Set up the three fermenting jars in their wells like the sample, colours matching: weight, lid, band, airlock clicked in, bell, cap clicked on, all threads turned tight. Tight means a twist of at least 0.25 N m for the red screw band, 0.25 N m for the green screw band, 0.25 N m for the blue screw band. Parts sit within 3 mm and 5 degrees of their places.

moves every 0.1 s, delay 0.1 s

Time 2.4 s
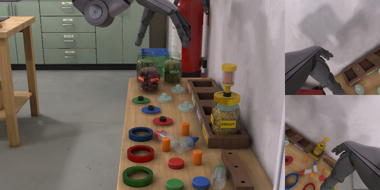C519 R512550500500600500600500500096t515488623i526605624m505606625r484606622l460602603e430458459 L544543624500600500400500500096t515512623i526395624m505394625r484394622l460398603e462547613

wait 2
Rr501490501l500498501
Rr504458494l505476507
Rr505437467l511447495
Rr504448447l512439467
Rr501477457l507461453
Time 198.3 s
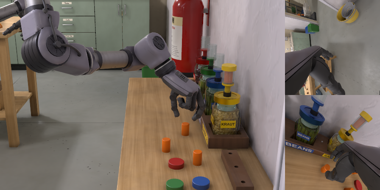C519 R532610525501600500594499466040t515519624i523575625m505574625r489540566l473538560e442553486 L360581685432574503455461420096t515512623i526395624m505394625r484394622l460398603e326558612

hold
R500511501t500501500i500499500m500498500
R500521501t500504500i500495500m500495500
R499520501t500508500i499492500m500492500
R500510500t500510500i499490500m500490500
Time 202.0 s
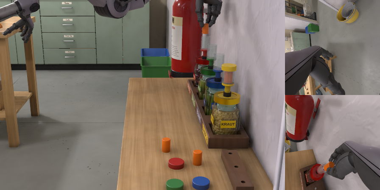C519 R559558625500600500578501562017t515529624i522562625m505561626r488541559l473539554e476532568 L360581685432574503455461420096t515512623i526395624m505394625r484394622l460398603e326558612

hold
hold
R500500499
hold
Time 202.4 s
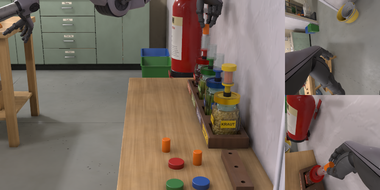C519 R560559626500600500577500564017t515529624i522562625m505561626r488541559l473539554e477532568 L360581685432573503455461420096t515512623i526395624m505394625r484394622l460398603e326558612

R500503500
R501507500
R500512500
R500514500
R500516500
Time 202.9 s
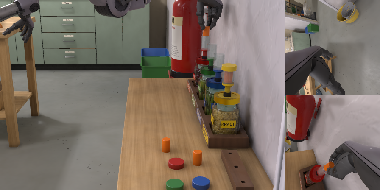C519 R560562626500600500577500564017t515529624i522562625m505561626r488541559l473539554e476532567 L360581685432573503455461420096t515512623i526395624m505394625r484394622l460398603e326558612

R500514500501500500500
R500509499
hold
hold
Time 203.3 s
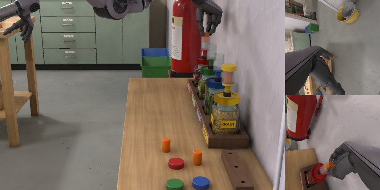C519 R560567626500600501577500564017t515529624i522562625m505561626r488541559l473539554e476534566 L360581685432573503455461420096t515512623i526395624m505394625r484394622l460398603e326558612

R500500500
Rt501505499i500498500m500497499
Rt500502500i500499500m500499500
R500500501500499500500t500499500i500501500m500501500
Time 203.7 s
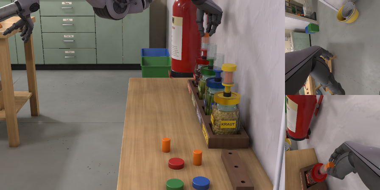C519 R560567626500600501577500564017t515529624i522562626m505561626r488541559l473539554e476534566 L360581685432573503455461420096t515512623i526395624m505394625r484394622l460398603e326558612

hold
R500499500t500499500i500501500m500501500
Rt500499500i500501500m500501500
Rt500497500i500503500m500503500
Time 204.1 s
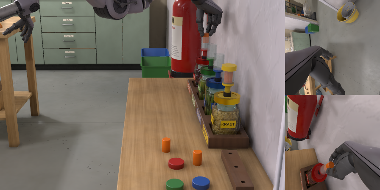C519 R560567626500600501576500565020t515528625i522563626m505562626r488541559l473539554e476534566 L360581685432573503455461420096t515512623i526395624m505394625r484394622l460398603e326558612

Rt500494500i501507500m500508500r500499502l500500502
R500498499t500492500i501509500m500511500r500499504l500499503
R498489497500502500500t500495500r500499505l500499504
R495481491501504499500r500500504l500499503
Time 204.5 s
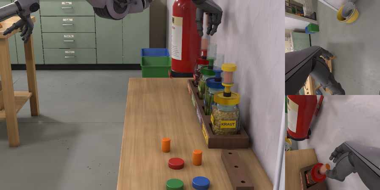C519 R560566626500600501577500564035t515521625i523571626m505571626r489540562l473538556e476534566 L360581685432573503455461420096t515512623i526395624m505394625r484394622l460398603e326558612

R484487473503511497500r500500503l500500502
R473500454504517496500i500501500
R465511441503519497500l500500501
R467513439502517498500
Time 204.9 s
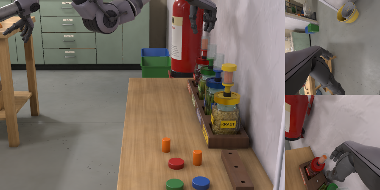C519 R552563612505600505587493550039t515520625i523573626m505574626r489540566l473538559e468543560 L360581684432573503455461420096t515512623i526395624m505394625r484394622l460398603e326558612

R471516439502516499500
R473519437501516499500
R476521439500516500500
R479523439499515501500
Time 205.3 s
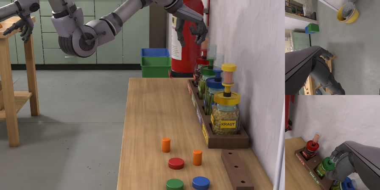C519 R540569587509599506595490528039t515520625i523573626m505574626r489540566l473538560e453557540 L360581684432573503455461420096t515512623i526395624m505394625r484394622l460398603e326558612

R481525437499515501500
R482526437499515501500
R483526438499515502500
R484526438498515502500
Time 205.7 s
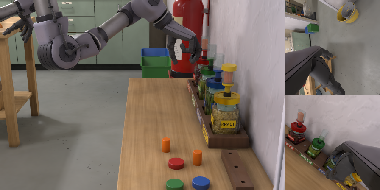C519 R532580561508600503599492507039t515520625i523573626m505574626r489540566l473538560e444561514 L360581685432574503455461420096t515512623i526395624m505394625r484394622l460398603e326558612

R485526439498515502500
R485527440498515502500
R484527439498515502500
R485527439498515502500
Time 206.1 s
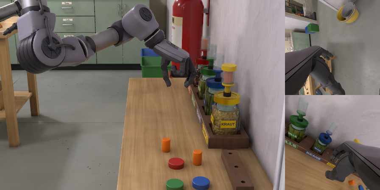C519 R526591535506600499599494485039t515520625i523574626m505574626r489540566l473538560e439554487 L360581685432574503455461420096t515512623i526395624m505394625r484394622l460398603e326558612

R485528439499516502500
R486528441500516502500
R487528446501516502500
R489526455501515502500
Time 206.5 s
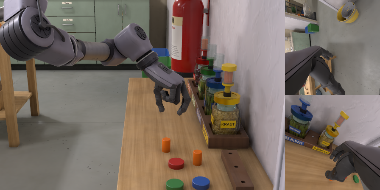C519 R520602510502600498593497464039t515520625i523574626m505574626r489540566l473538560e438540465 L360581685432574503455461420096t515512623i526395624m505394625r484394622l460398603e326558612

R492519470502511502500
R495513480502508501500
R499506491
R499503497
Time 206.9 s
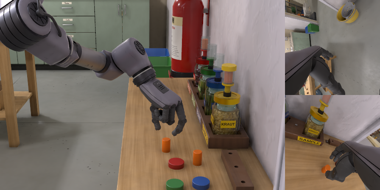C519 R517610498500600500587500450039t515520625i523574626m505574626r489540566l473538560e438533458 L360581684432574503455461420096t515512623i526395624m505394625r484394622l460398603e326558612

hold
hold
R500510501t500503500i500498500m500497500
R500520501t500506500i499494500m500494500
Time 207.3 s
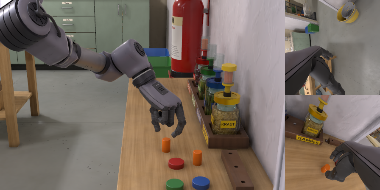C519 R517610498501600500587500450039t515520625i523573626m505574626r489540566l473538560e437533458 L360581684432573503455461420096t515512623i526395624m505394625r484394622l460398603e326558612

R499519501t500509500i499491500m500491500
R500511500t500510500i499489500m500489500
R501505499t500511500i499492500
R500502500t500504499i500497499m500497499r500500499l500500499
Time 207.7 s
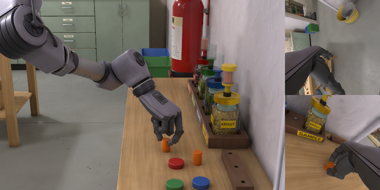C519 R517617498500600500587500450019t515530625i522563626m505563626r489540566l473538560e434538463 L360581684432573503455461420096t515512623i526395624m505394625r484394622l460398603e326558612

Rt501505498i500498499m500498498r500500497l500500497
hold
R500500500t501508498i500495499m500495498r500500497
R500498500t500507499m500495499r500500497l500500498
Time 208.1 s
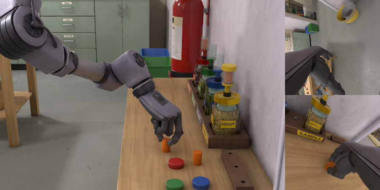C519 R516617498500600500587500450017t515531624i522563625m505563625r489540563l473538557e434539464 L360581685432573503455461420096t515512623i526395624m505394625r484394622l460398603e326558612

R501488500
R502476503500501500500
R508465518r500501498l500501498
R514459536499502500500
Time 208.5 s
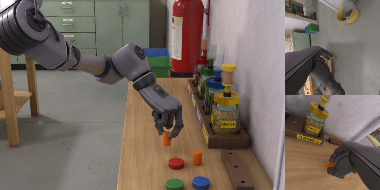C519 R517611499501600500586499450016t515531625i522561625m505562626r489540560l473538555e436535461 L360581684432573503455461420096t515512623i526395624m505394625r484394622l460398603e326558612

R519459549
R522463555500502501500
R523465556
R523466556
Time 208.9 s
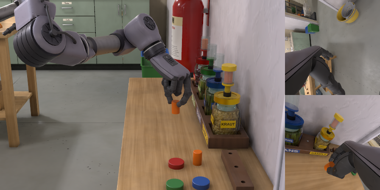C519 R524596516500600500585499448016t515531625i522561625m505562626r488541559l473538554e442545473 L360581684432573503455461420096t515512623i526395624m505394625r484394622l460398603e326558612

R523466556
R523467556
R524467555
R526467556
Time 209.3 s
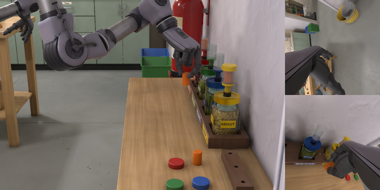C519 R533582540500600500585500447016t515531625i522561625m505562626r488541559l473538554e450558505 L360581685432573503455461420096t515512623i526395624m505394625r484394622l460398603e326558612

R528468556
R529469555
R530471555501499499500
R531475553501498499500
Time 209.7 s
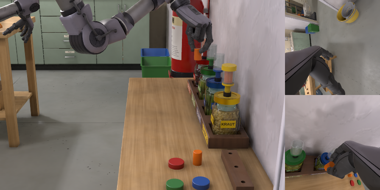C519 R546567566500600500585500448016t515531625i522561625m505562626r488541559l473538554e461555537 L360581685432573503455461420096t515512623i526395624m505394625r484394622l460398603e326558612

R531480550
R528485544500499500500
R520492532500499500500
R512498520
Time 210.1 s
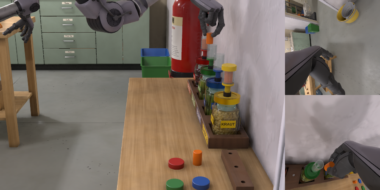C519 R558559586499600500586500449016t515531625i522561625m505562626r488541559l473538554e472543557 L360581685432573503455461420096t515512623i526395624m505394625r484394622l460398603e326558612

R506501509
R502501503
hold
hold
R500504500
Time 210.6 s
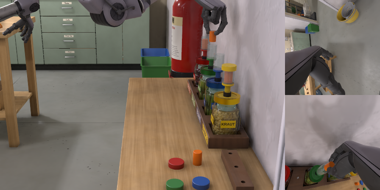C519 R560559590500600500586500450016t515531625i522561625m505562626r488541559l473538554e474539562 L360581685432573503455461420096t515512623i526395624m505394625r484394622l460398603e326558612

R500508501
R500512501
R500514501
R500515500
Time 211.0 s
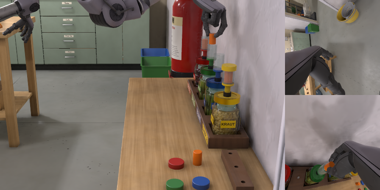C519 R561561590500600500586500450016t515531625i522561625m505562626r488541559l473538554e473539561 L360581685432573503455461420096t515512623i526395624m505394625r484394622l460398603e326558612

R500514500
R500509499
hold
R500499500500500500500
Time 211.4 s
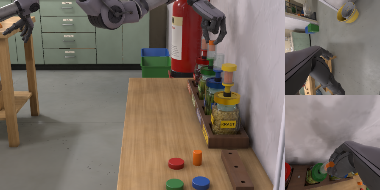C519 R560567590500600500586500450016t515531625i522561625m505562626r488541559l473538554e472540560 L360581685432573503455461420096t515512623i526395624m505394625r484394622l460398603e326558612

hold
Rt501506498i500498499m500497499
Rt500502500i500499500m500499500
Rt500499500i500501500m500501500
hold
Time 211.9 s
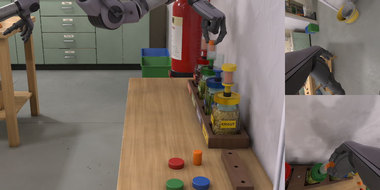C519 R560567590500600500586500450017t515530625i522562625m505562626r488541559l473538554e472540560 L360581685432573503455461420096t515512623i526395624m505394625r484394622l460398603e326558612

Rt500499500i500501500m500501500
Rt500499500i500501500m500501500
Rt500497500i500503500m500503500
Rt500494500i501506500m500506500r500499502l500500502
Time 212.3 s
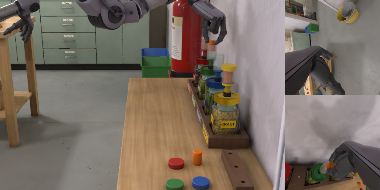C519 R560567590500600500586500450020t515529625i522563625m505563626r488541559l473538554e472540560 L360581685432573503455461420096t515512623i526395624m505394625r484394622l460398603e326558612

R500498500t500492500i501509500m500509500r500499504l500499504
R499489498i501508500r500499505l500499504
R495482493500501499500t500497499r500500504l500499503
R483490475500503496500r500500503l500500502
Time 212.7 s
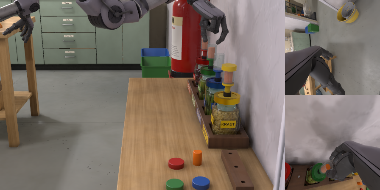C519 R560566590500600500586500450033t515522625i523570625m505571626r489540562l473538556e472540560 L360581685432573503455461420096t515512623i526395624m505394625r484394622l460398603e326558612

R471504458499504494500r500500502
R464514446499504494500l500500501
R466515443499504494500
R471518441499503496500
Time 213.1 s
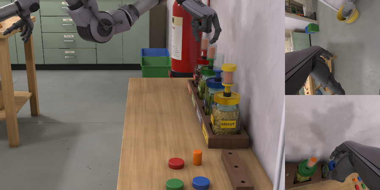C519 R551565575507600500584494446038t515521624i523573625m505573626r489540566l473538559e463551549 L360581685432573503455461420096t515512623i526395624m505394625r484394622l460398603e326558612

R475522440498502497500
R481524441498501498500
R486525442498500499500
R490528439497500500500
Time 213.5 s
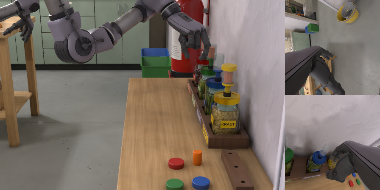C519 R540573551513599498582488444038t515521624i523573625m505573626r489540566l473537559e452559522 L360581685432574503455461420096t515512623i526395624m505394625r484394622l460398603e326558612

R493528441497499501500
R495529441498499502500
R497529441498499502500
R498529440498499503500
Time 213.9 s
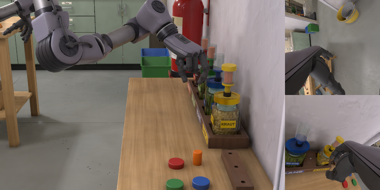C519 R537585525512599494582487445038t515521624i523573625m505573626r489540566l473537559e448553489 L360581685432574503455461420096t515512623i526395624m505394625r484394622l460398603e326558612

R498530440499498504500
R499531439500498504500
R500531441501498504500
R500528449503498505500
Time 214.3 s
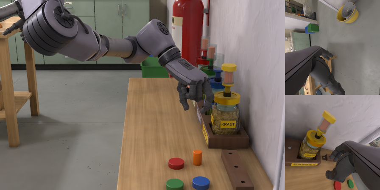C519 R536598500507599493584490447038t515521624i523573625m505573626r489540566l473537559e451534463 L360581684432574502455461420096t515512623i526395624m505394625r484394622l460398603e326558612

R500525457505498505500
R500519469505498503500
R500514480503498502500
R500507491502499501500
